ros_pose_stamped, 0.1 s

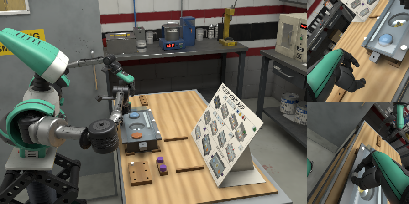R 390 61 103, 3 0 -100, 4 100 0, 3, tips 16 33 124, 16 58 126, 6 45 63, -10 43 56, -22 42 51. L 449 318 136, 1 0 -100, -87 49 -1, 22, tips 15 -21 124, 15 -73 125, 6 -43 74, -10 -40 66, -21 -39 59. Base. Camera 348 -1269 773, 14 91 -40, 99 -17 -3
right_pose: {position: {x: 0.3903, y: 0.0606, z: 0.1027}, orientation: {x: 0.019, y: 1.000, z: 0.002, w: 0.013}}
right_gripper: {position: 0.0033}
right_thumb: {thumb_x: 0.0160, thumb_y: 0.0332, thumb_z: 0.1245}
right_index: {index_x: 0.0163, index_y: 0.0583, index_z: 0.1257}
right_middle: {middle_x: 0.0061, middle_y: 0.0448, middle_z: 0.0629}
right_ring: {ring_x: -0.0099, ring_y: 0.0434, ring_z: 0.0555}
right_little: {little_x: -0.0219, little_y: 0.0422, little_z: 0.0510}
left_pose: {position: {x: 0.4492, y: 0.3180, z: 0.1364}, orientation: {x: -0.504, y: 0.864, z: -0.004, w: 0.003}}
left_gripper: {position: 0.0218}
left_thumb: {thumb_x: 0.0150, thumb_y: -0.0211, thumb_z: 0.1239}
left_index: {index_x: 0.0154, index_y: -0.0727, index_z: 0.1249}
left_middle: {middle_x: 0.0057, middle_y: -0.0431, middle_z: 0.0738}
left_ring: {ring_x: -0.0097, ring_y: -0.0399, ring_z: 0.0656}
left_little: {little_x: -0.0212, little_y: -0.0390, little_z: 0.0594}
base: {forward: 0.0000, left: 0.0000, turn_left: 0.000}

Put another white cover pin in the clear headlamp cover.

right_pose: {position: {x: 0.3905, y: 0.0606, z: 0.0943}, orientation: {x: 0.019, y: 1.000, z: 0.001, w: 0.012}}
right_gripper: {position: 0.0006}
right_thumb: {thumb_x: 0.0180, thumb_y: 0.0490, thumb_z: 0.1196}
right_index: {index_x: 0.0183, index_y: 0.0434, index_z: 0.1208}
right_middle: {middle_x: 0.0061, middle_y: 0.0449, middle_z: 0.0635}
right_ring: {ring_x: -0.0100, ring_y: 0.0436, ring_z: 0.0553}
right_little: {little_x: -0.0212, little_y: 0.0414, little_z: 0.0507}
left_pose: {position: {x: 0.4494, y: 0.3179, z: 0.1364}, orientation: {x: -0.504, y: 0.864, z: -0.004, w: 0.003}}
left_gripper: {position: 0.0220}
left_thumb: {thumb_x: 0.0151, thumb_y: -0.0208, thumb_z: 0.1239}
left_index: {index_x: 0.0153, index_y: -0.0728, index_z: 0.1249}
left_middle: {middle_x: 0.0057, middle_y: -0.0432, middle_z: 0.0739}
left_ring: {ring_x: -0.0098, ring_y: -0.0400, ring_z: 0.0655}
left_little: {little_x: -0.0209, little_y: -0.0390, little_z: 0.0595}
base: {forward: 0.0001, left: 0.0000, turn_left: 0.000}
